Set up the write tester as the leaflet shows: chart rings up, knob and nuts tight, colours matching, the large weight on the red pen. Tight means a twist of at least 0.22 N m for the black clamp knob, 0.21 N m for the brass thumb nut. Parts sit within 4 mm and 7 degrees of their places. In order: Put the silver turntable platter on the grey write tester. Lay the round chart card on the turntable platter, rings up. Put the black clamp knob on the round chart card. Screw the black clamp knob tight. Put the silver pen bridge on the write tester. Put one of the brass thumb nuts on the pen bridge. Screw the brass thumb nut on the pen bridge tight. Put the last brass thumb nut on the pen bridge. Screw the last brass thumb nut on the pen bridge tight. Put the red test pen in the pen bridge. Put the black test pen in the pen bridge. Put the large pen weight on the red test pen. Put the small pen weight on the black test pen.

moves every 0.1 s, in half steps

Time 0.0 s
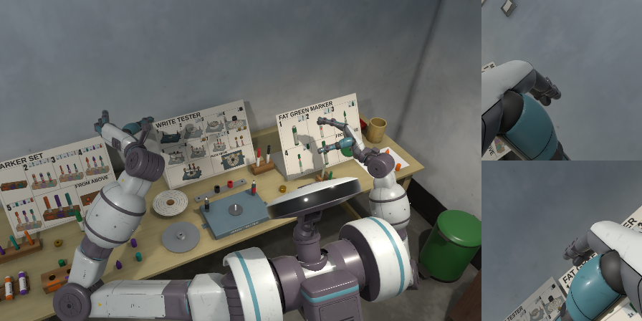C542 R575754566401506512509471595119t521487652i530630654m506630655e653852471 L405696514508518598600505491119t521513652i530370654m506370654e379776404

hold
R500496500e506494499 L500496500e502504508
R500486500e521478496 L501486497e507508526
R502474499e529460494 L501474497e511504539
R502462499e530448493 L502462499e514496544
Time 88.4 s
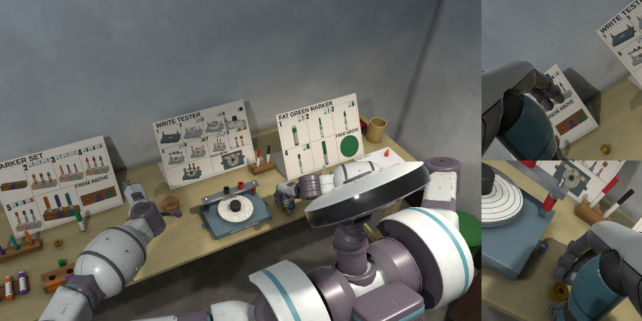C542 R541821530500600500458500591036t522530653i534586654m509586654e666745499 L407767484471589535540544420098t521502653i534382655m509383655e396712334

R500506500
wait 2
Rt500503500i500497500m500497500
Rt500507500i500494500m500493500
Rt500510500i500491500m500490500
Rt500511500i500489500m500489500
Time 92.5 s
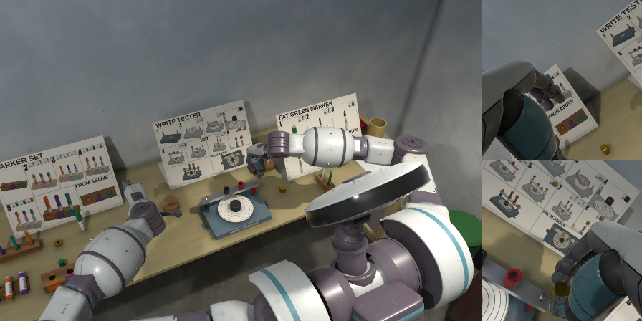C542 R511787547500600500456500590019t521537653i533576655m509577654e639734513 L407767484471589535540544420098t521502653i534382655m509383655e396712335

hold
hold
hold
R498502501
R497504499
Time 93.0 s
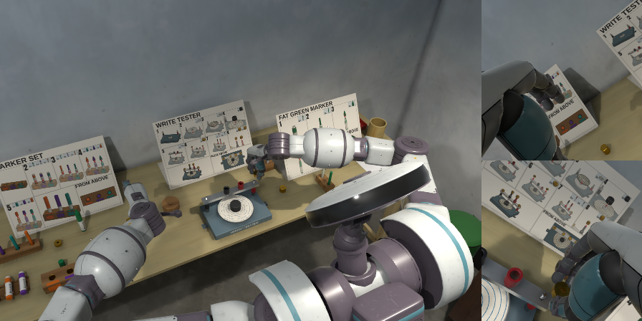C542 R511788547500600501456499590019t521537653i533576655m509577654e639734513 L407767484471589535540544420098t521502653i534382655m509383655e396712334

R496506497499500503500
R496508497
R496510497
R495510498
R495510498
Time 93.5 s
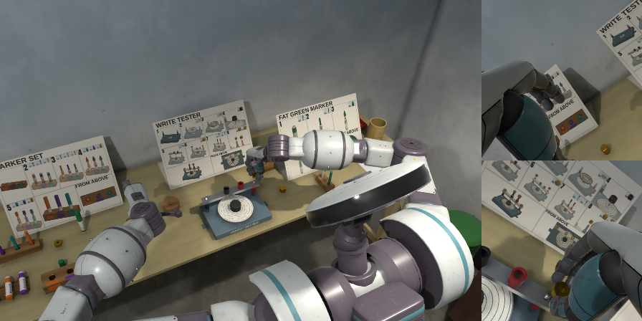C542 R510790547499600500456499590019t521537653i533576655m509577654e638736513 L407767484471589535540544420098t521502653i534382655m509383655e396712334

R495508498498500501500
R496508497499500503500
R496508497
R496510497
R495510498
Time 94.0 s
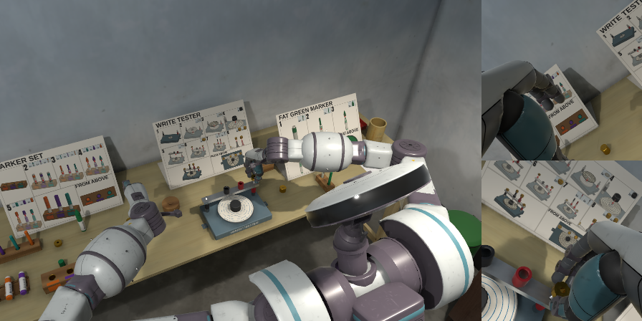C542 R509792546498600500456499590019t521537653i533576655m509577654e638737513 L407767484471589535540544420098t521502653i534382655m509383655e396712334

R497510499498500501500
R499510498
R500510500
R500510500e500498500
R500510500
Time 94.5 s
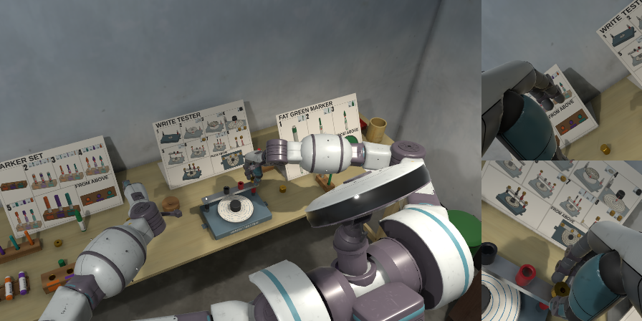C542 R508795546497600499456500590019t521537653i533576655m509577654e637738513 L407767484471589535540544420098t521502653i534382655m509383655e396712334

R500508500
R500506500
R500506500
hold
R500500500t501511497i500495498m500496499
hold
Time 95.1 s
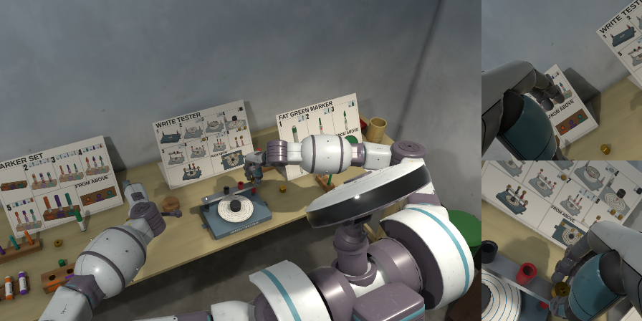C542 R508796546497600499456500590019t521537653i534575655m509577654e638738512 L407767483471589535540544420098t521502653i534382655m509383655e396712334

hold
hold
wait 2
R524502499501500497500t501508498i499496499m500496499
R544504502502498495500t500503500i500499500m500499500
R540506520t499498500i499498499m500500499
